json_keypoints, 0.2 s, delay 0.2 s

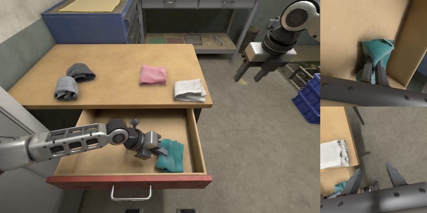R 508 -295 932, 23 2 -97, 2 -100 -2, 60. L 339 -10 709, 1 -65 -76, 1 -76 65, 9. Base. Head 0 49. Camera 118 0 1228, 66 0 -75, 0 -100 0
{"right": {"points": [480.5, -297.6, 1049.0, 506.9, -255.4, 932.7, 508.4, -335.2, 931.5]}, "left": {"points": [337.6, 68.0, 800.1, 338.7, -21.0, 718.2, 338.3, 1.3, 699.2]}, "base": [0.0, 0.0, 0.000], "head": [-0.001, 0.851]}

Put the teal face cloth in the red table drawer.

{"right": {"points": [480.5, -297.7, 1048.7, 506.9, -255.5, 932.5, 508.4, -335.3, 931.2]}, "left": {"points": [337.1, 68.1, 789.1, 338.0, -19.1, 705.7, 337.7, 0.2, 689.3]}, "base": [-0.2, 0.2, 0.000], "head": [-0.003, 0.853]}
